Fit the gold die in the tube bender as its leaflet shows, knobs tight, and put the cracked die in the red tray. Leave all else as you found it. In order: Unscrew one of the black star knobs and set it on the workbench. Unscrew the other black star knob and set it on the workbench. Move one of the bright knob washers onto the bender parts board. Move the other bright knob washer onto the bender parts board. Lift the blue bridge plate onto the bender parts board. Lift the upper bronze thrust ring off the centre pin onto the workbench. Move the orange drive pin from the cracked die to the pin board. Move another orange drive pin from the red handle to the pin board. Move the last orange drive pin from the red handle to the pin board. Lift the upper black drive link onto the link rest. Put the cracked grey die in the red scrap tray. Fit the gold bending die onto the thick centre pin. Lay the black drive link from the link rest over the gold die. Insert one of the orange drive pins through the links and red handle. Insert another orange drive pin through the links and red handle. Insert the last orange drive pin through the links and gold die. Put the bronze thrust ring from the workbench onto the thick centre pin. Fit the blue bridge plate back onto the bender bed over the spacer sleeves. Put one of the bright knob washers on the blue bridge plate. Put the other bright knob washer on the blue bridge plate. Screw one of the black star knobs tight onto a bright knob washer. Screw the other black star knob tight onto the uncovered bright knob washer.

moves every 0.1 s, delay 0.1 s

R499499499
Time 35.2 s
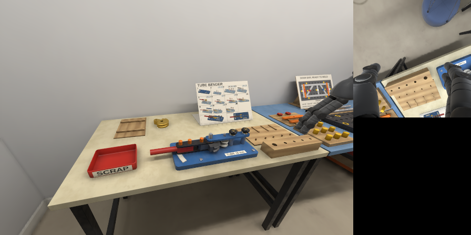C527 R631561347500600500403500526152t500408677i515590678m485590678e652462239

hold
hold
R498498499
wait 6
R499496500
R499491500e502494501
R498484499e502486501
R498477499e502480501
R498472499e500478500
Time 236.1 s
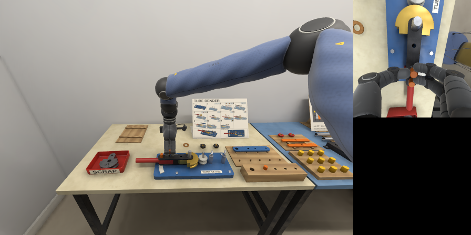C527 R490622389500600494502494400005t500485659i515512659m485513660e580500341

R499504499
R499505499
R499505499
R499505499
R499505499
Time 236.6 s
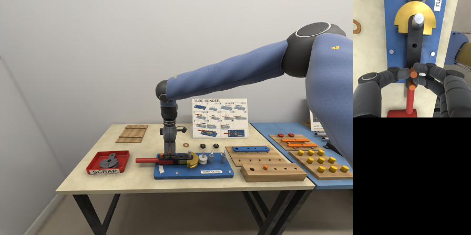C527 R490625389500600494502494400005t500485659i515512659m485513660e580502342

R499505499
R499505499
R499504499
hold
hold
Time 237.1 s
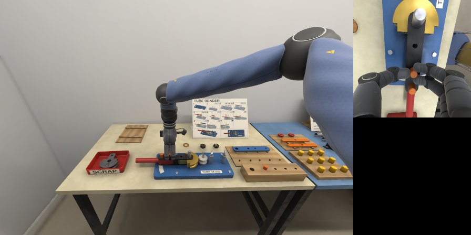C527 R490629389500600494502494400005t500485659i515512659m485513660e579504343

Rt500502499i500498499m500497499
R499499500t500501500i500499500m500499500
Rt500499500i500501500m500501500
R499497499t500498500i500502500m500502500
R499491499t500496500i500504500m500504500
R499484499t500495500i500505500m500505500
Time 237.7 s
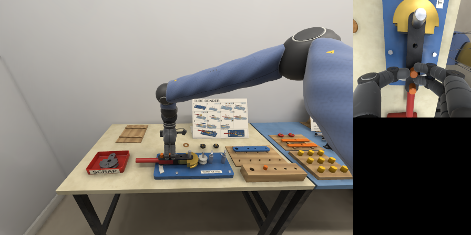C527 R490628389500600494502494400007t500484659i515513660m485514660e580504343

R499479499t500494500i500507500m500507500e497487494
R501479499t500497500m500505500
R512481498
R527483496
R545487493
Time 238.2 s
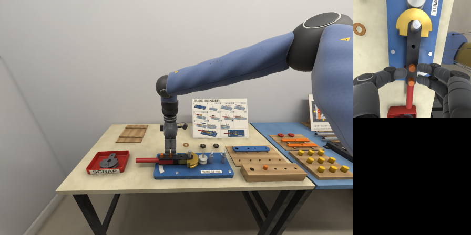C527 R492619389500600494502494400020t500478659i515520660m485521661e582497339

R559490491
R566493491e552493478
R567496490e550494476
R565498490e549498476
R565499490e547500475
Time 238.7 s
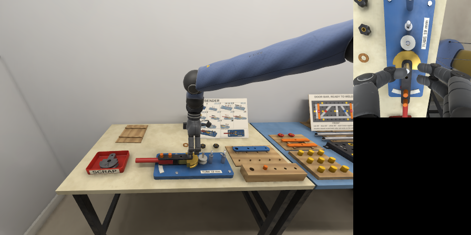C527 R522615385499600494502494400021t500478659i515521660m485521661e607493328

R565499490499500499500e546500473
R566500490e544502472
R566501491e542503471
R566503491e541504470
R565504490e539505470
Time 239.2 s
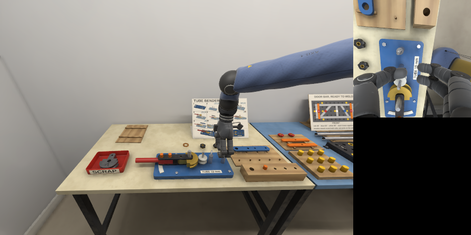C527 R557615381499600494502494400021t500478659i515521660m485521661e632493313

R564505490e537507470
R565506490e535508470
R564508491e532509471
R560511492e529512475
R553514492e524514480
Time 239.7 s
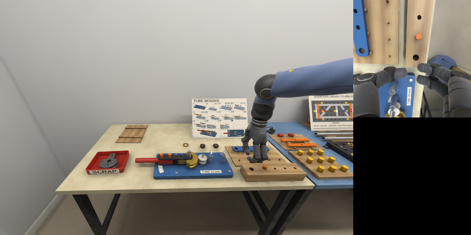C527 R592619376499600494502494400021t500478659i515521660m485521661e651496296

R537515494e517513488
R520514496e510511496
R507508498e503506501
R501502499
hold
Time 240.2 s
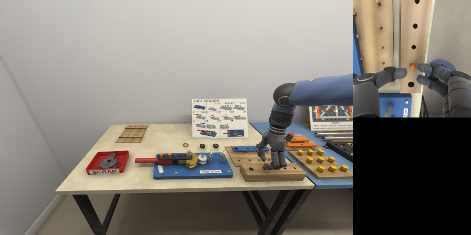C527 R609627374500600493502493400021t500478659i515521660m485521661e659501290

hold
hold
R498504499
R497510499
R498512499
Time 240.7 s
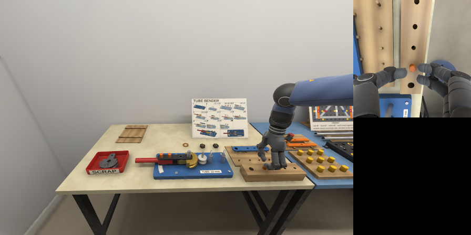C527 R609627374500600494502494400021t500478659i515521660m485521661e659501290

R499510499
R499508499
R498507499
R498504499
hold
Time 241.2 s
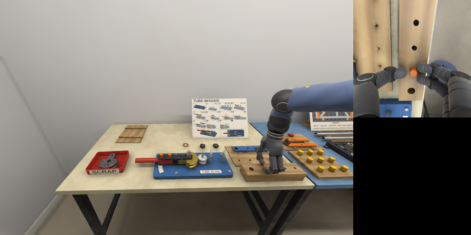C527 R609633374500600493502493400021t500478659i515521660m485521661e660505292

hold
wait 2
R500499500t500507499i500495500m500494499
hold
Rt500506500
R499499499t500503500i500495500m500495500
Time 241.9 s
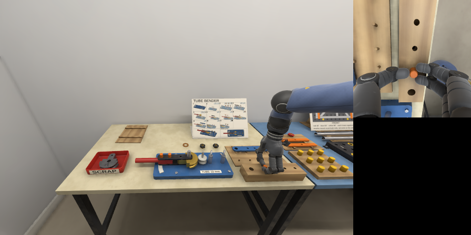C527 R609634374500600494502494400011t500483658i515517660m485517660e660505292

Rt500502500i500495500m500496500
Rt500497500i500495500m500501500
Rt500499499i500500499m500500499
Rt500502498i500500499m500499499
Ri500500499m500498499
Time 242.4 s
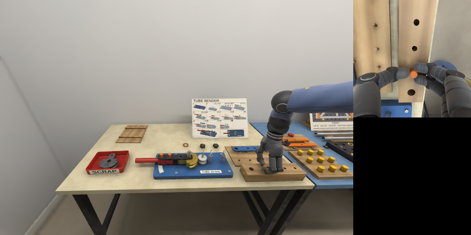C527 R609634374500600494502494400008t500483658i515513660m485515660e660505292

R499496500i500499499
R499484499i500498499m500497499
R498471499
R498462499e496482491
R496460500t500503499e493480492
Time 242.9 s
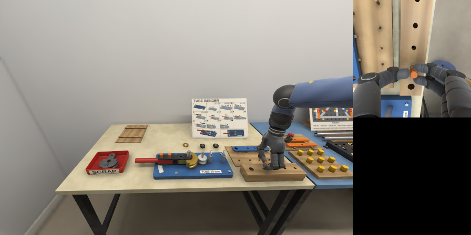C527 R609627374500600494502494400006t500484658i515513659m485514659e660503290

R485460502i500498499m500497499e489481498
R471462504e484482506
R454466507t500503499i500497499e476482516
R441469509t500504499m500496499e470483523
R434474509e467485527
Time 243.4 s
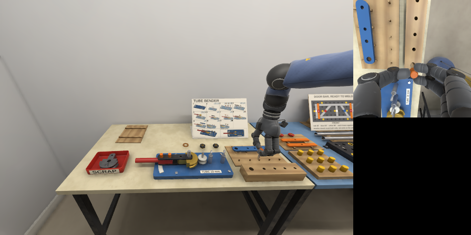C527 R595608376500600494502494400006t500485658i515513659m485514659e652491291

R433478509i500497499m500496498e466488528
R433483509m500495498e464491529
R433485510e462493529
R432487510e461495529
R431490510e460497529
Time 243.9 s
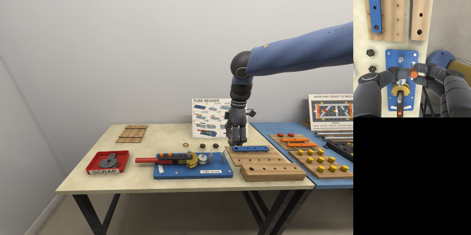C527 R561598381501600493502493400005t500485658i515512659m485513660e633484305

R431494509e458499530
R431498509e456502530
R432503509e455506530
R433509510e455511531
R437519509e457516531
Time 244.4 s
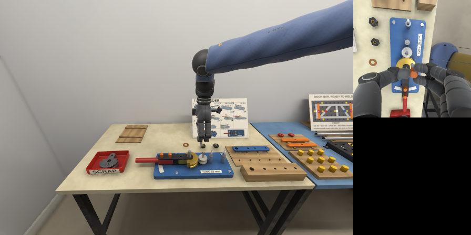C527 R525597386501600493502493400005t500485658i515512659m485513660e608482321

R444530507e462522530
R462536505e475525525
R480535502e489524519
R493523500
R498511499
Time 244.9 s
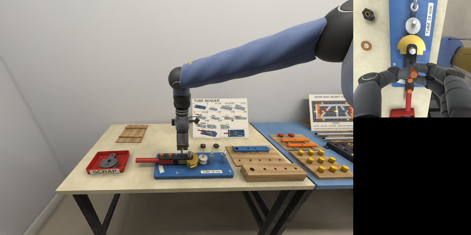C527 R505614389501600493502493400005t500485658i515512659m485513660e591492334

hold
hold
hold
hold
hold
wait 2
